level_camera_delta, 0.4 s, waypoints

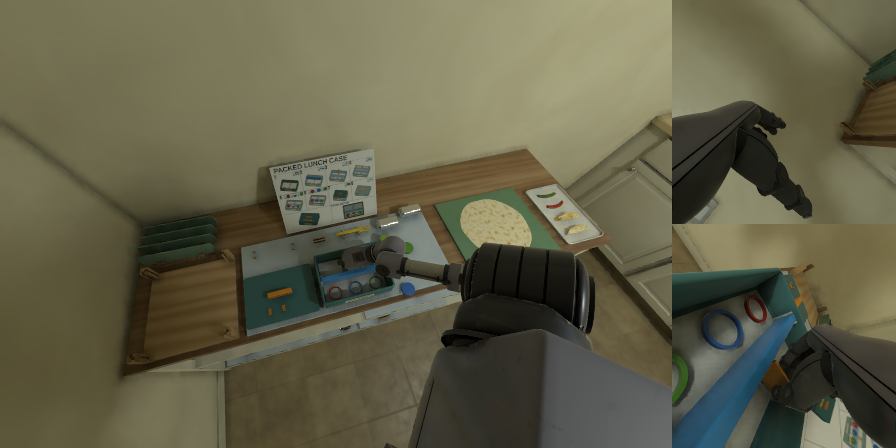R 52 885 357, -17 89 42, -94 -2 -34, 15, tips 15 31 124, 22 62 125, 5 61 125, -11 40 64, -27 37 58. L -310 656 -175, -60 80 -3, 77 56 -32, 96, tips 15 12 123, 26 -105 124, 5 -106 125, -16 -106 122, -40 -102 103. Base. Camera 953, 0 86 51, 100 0 0

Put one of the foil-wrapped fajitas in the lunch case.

R501472500500500500499t500501500i500500500m500500500r500500502l500500501 B500500500
